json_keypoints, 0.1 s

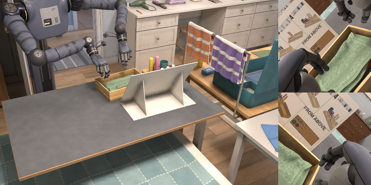R 536 72 139, 19 -5 -98, 98 -4 20, 25, tips 15 27 124, 24 67 125, 6 67 125, -10 40 66, -21 39 60. L 505 259 151, 10 -2 -99, -87 49 -10, 40, tips 15 -19 125, 23 -75 125, 6 -75 125, -10 -40 66, -21 -39 60. Base. Camera 1759 -908 1004, -58 62 -53, 71 70 3
{"right": {"points": [512.3, 77.8, 256.8, 513.7, 73.1, 134.8, 557.6, 71.3, 143.6], "thumb": [15.1, 26.8, 124.3], "index": [23.8, 66.8, 125.5], "middle": [6.0, 66.6, 125.0], "ring": [-9.9, 40.3, 66.2], "little": [-21.3, 39.3, 59.7]}, "left": {"points": [492.6, 261.0, 270.6, 478.5, 273.8, 148.4, 530.7, 244.3, 154.1], "thumb": [15.0, -19.3, 124.5], "index": [23.4, -74.5, 125.4], "middle": [6.1, -74.5, 125.4], "ring": [-9.8, -40.4, 66.1], "little": [-21.3, -39.3, 59.5]}, "base": [0.0, 0.0, 0.000]}

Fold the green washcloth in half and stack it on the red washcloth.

{"right": {"points": [533.7, 87.1, 244.4, 536.8, 83.5, 122.4, 580.3, 80.5, 131.8], "thumb": [14.6, 27.0, 124.2], "index": [23.4, 66.2, 125.0], "middle": [6.0, 66.8, 125.0], "ring": [-9.9, 40.4, 66.7], "little": [-20.9, 38.5, 59.3]}, "left": {"points": [483.8, 277.9, 284.3, 470.9, 290.6, 161.8, 523.5, 260.8, 168.3], "thumb": [14.8, -19.2, 124.7], "index": [23.4, -74.6, 125.3], "middle": [5.9, -75.0, 125.6], "ring": [-9.9, -40.8, 65.6], "little": [-20.9, -39.5, 58.7]}}
